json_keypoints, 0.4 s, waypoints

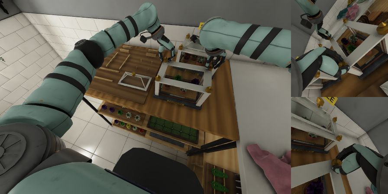R 621 -115 151, 0 0 -100, 62 -78 0, 22, tips 13 23 104, 18 57 105, 3 60 104. L 627 103 149, 0 0 -100, -2 100 0, 20, tips 25 -24 102, 20 -59 105, 3 -54 104. Base. Head 20 47. Camera 158 29 492, 50 23 -83, 34 -94 -6
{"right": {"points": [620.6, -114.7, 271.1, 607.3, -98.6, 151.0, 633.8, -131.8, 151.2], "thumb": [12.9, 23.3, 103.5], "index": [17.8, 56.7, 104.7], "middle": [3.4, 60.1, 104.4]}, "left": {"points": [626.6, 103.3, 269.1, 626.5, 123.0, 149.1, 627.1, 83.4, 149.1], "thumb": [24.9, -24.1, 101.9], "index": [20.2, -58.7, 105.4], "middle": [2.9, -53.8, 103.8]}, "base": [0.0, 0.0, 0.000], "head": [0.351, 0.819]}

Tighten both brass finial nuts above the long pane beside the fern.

{"right": {"points": [620.7, -115.9, 270.5, 605.7, -97.0, 150.6, 635.8, -134.5, 150.5], "thumb": [12.8, 19.2, 103.7], "index": [17.7, 58.5, 105.5], "middle": [3.4, 59.1, 105.4]}, "left": {"points": [627.1, 102.0, 269.6, 627.0, 114.3, 149.6, 627.4, 89.1, 149.7], "thumb": [23.0, -28.4, 101.0], "index": [20.2, -59.2, 105.3], "middle": [2.8, -54.5, 104.1]}, "base": [-0.5, -0.2, 0.000], "head": [0.348, 0.820]}
